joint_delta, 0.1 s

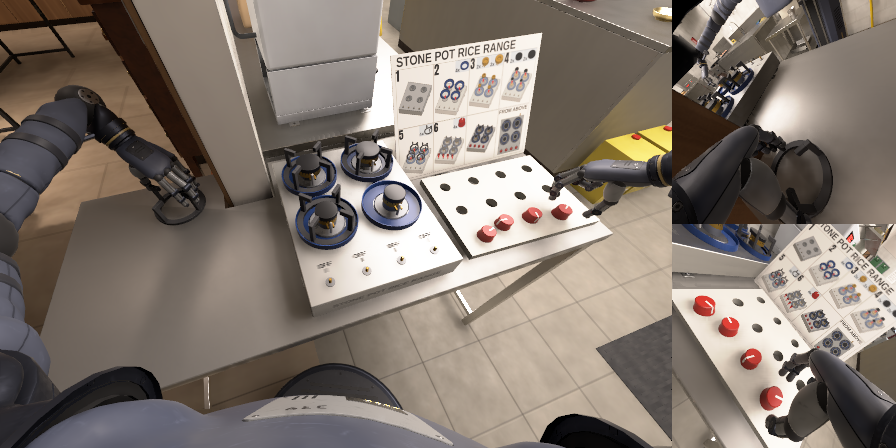R joints 88 71 -100 66 127 -57 -62, 560 -500 61, -1 0 -100, 73 69 0, 57, tips 15 11 124, 24 83 125, 7 82 126, -10 40 66, -21 39 59. L joints 64 56 -57 55 107 -104 -109, 512 448 47, 0 0 -100, 30 95 0, 96, tips 16 15 121, 21 -96 127, 3 -115 123, -12 -100 122, -28 -100 105. Torso joints 644. Base. Camera 123 7 525, 58 5 -82, 9 -100 0

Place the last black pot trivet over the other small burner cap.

R500501500501501500499501t500499500i500500500m500501500l499500500 L507505505513502493513493t498492502i500502501m501518504r500501500l500501500 B500500500
